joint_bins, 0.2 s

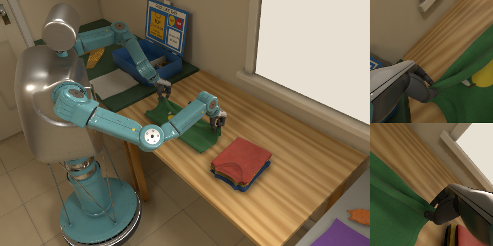R joints 64 29 -42 68 50 -73 -1, 646 -245 54, -15 -6 -99, 91 38 -16, 0, tips 16 39 123, 16 57 124, 6 45 63. L joints 99 24 -109 107 55 -80 112, 501 95 58, -15 -5 -99, -92 -35 16, 0, tips 15 -38 122, 16 -58 124, 6 -45 63. Torso joints 240. Base. Camera 196 -1210 989, 23 73 -64, 93 -35 -7

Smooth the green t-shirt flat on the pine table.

132 121 126 113 127 131 123 2 128 128 128 128 128 128 128 128 128 125 128 128 119 128 134 121 0 128 128 128 128 128 128 128 128 128 128 128 128 128
